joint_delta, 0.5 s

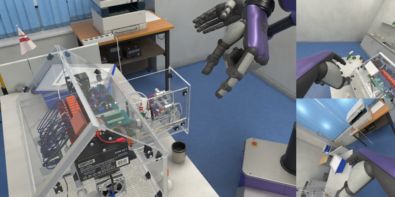R joints 48 20 -34 144 22 -97 140, 660 -35 445, 45 88 -14, 78 -47 -41, 168, tips 26 -19 216, 37 182 218, 7 183 219, -22 184 213, -49 181 180. L joints 22 129 5 128 -90 99 -3, 523 739 567, 67 29 -68, 58 -78 24, 27, tips 27 -69 217, 37 -174 220, 10 -71 112, -17 -66 103, -37 -66 95. Torso joints 410. Camera 415 1560 1050, 30 -76 -58, -94 -34 -4

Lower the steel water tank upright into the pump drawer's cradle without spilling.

R500500500500501501499500t500500500 L412488546371672520475501t500500500i500500500m500500500r500500499l501500501
